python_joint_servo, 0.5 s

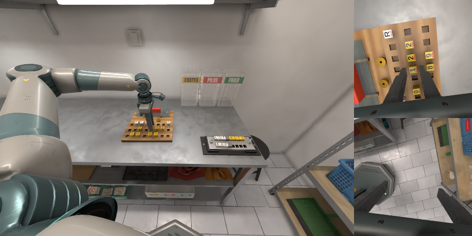R joints 31 106 -12 127 -67 97 -147, 338 -499 238, 0 0 -100, 0 -100 0, 128. L joints 107 64 -113 115 -87 80 -16, 523 376 66, 0 0 -100, -91 -41 0, 33. Torso joints 617. Base. Head 24 41. Camera 130 34 551, 69 31 -66, 41 -91 0
right.servo_j([0.542, 1.854, -0.213, 2.223, -1.166, 1.687, -2.572])
right.gripper.move(0.128)
left.servo_j([1.864, 1.113, -1.970, 2.014, -1.513, 1.388, -0.282])
left.gripper.move(0.033)
torso.move(0.617)
base.move(0.000, 0.000, 0.000)
head.move(0.420, 0.713)

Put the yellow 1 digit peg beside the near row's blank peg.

right.servo_j([0.541, 1.854, -0.212, 2.223, -1.166, 1.687, -2.572])
left.servo_j([1.842, 1.110, -1.975, 2.013, -1.532, 1.368, -0.278])
head.move(0.417, 0.713)
